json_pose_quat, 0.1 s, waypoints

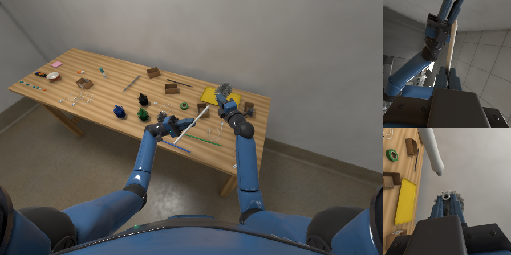R 642 -138 1190, 94 31 -13, 8 15 98, 15. L 505 -5 1179, -8 -89 45, 28 41 87, 9. Base. Head 0 55. Camera 100 -5 1716, 58 0 -82, 0 -100 0
{"right": {"position": [0.642, -0.138, 1.190], "rotation": [0.418, 0.401, 0.634, 0.511], "gripper": 0.015}, "left": {"position": [0.505, -0.005, 1.179], "rotation": [0.840, 0.522, 0.039, -0.143], "gripper": 0.009}, "base": [0.000, 0.000, 0.000], "head": [-0.001, 0.959]}

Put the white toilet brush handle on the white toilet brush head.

{"right": {"position": [0.644, -0.135, 1.189], "rotation": [0.420, 0.403, 0.636, 0.507], "gripper": 0.000}, "left": {"position": [0.507, -0.001, 1.177], "rotation": [0.838, 0.525, 0.044, -0.146], "gripper": 0.000}, "base": [0.031, 0.019, 0.019], "head": [-0.003, 0.960]}
